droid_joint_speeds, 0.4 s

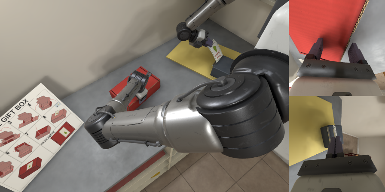R joints 74 27 -126 74 91 -105 114, 424 -326 186, -59 -63 -50, -56 -12 82, 0. L joints 46 29 -87 83 38 -62 -19, 499 149 78, 25 2 -97, -97 -7 -25, 72. Torso joints 743. Base. Camera 20 410 880, 46 -30 -83, -64 -76 -8

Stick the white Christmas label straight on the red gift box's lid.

[0.04, -0.13, -0.04, 0.01, 0.02, -0.04, 0.04, 1.00, 0.02, 0.02, 0.01, 0.04, 0.01, -0.03, 0.00, 0.23, 0.001, 0.000, 0.000, 0.000]
